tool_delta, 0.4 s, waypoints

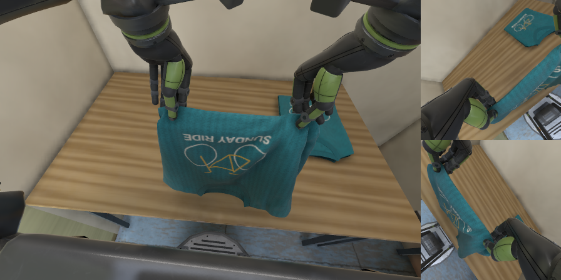R 166 224 195, 9 93 -35, -23 36 90, 0, tips 27 50 120, 18 63 126, 5 50 123, -12 50 122, -27 52 109. L -62 232 234, -8 93 -36, -19 -37 -91, 2, tips 13 -32 123, 21 -48 125, 3 -49 126, -13 -48 122, -28 -49 110. Base. Head 6 54. Camera 627, 0 81 58, 100 0 0

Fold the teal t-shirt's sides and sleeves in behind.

R488536506497501503500t494527482i502471487m499493496r500500500l500500500 L494463504503500499499t508459479i496523487m502515492r500501500l500500500 B500500500
